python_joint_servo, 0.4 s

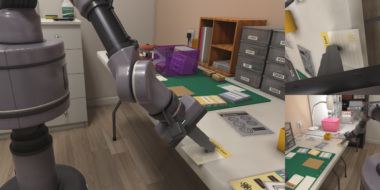R joints 65 78 59 56 50 -41, 469 -534 756, 72 -2 -69, -69 0 -72, 0. Torso joints 108. Camera 142 -926 1075, 33 87 -37, 94 -35 2
arm.servo_j([1.128, 1.367, 1.023, 0.982, 0.881, -0.718])
arm.gripper.move(0.000)
torso.move(0.108)

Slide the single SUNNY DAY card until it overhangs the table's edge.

arm.servo_j([1.159, 1.305, 1.168, 1.026, 0.873, -0.821])
